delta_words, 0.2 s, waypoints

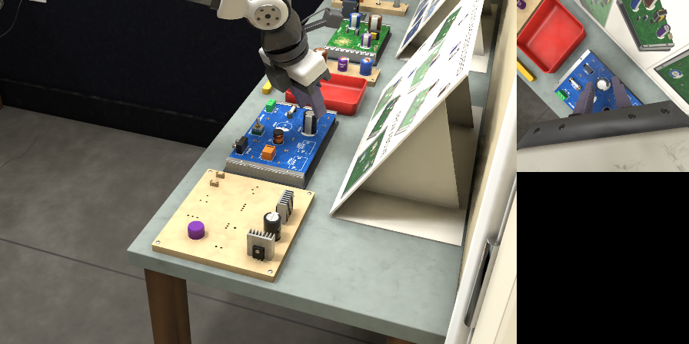R 91 533 944, 34 90 26, 60 0 -80, 32. Base. Camera 612, 0 58 81, 100 -1 0

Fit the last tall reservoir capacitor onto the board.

R left 20 up 11 near 72 cw 33 tipleft 1 open 3 B500500500
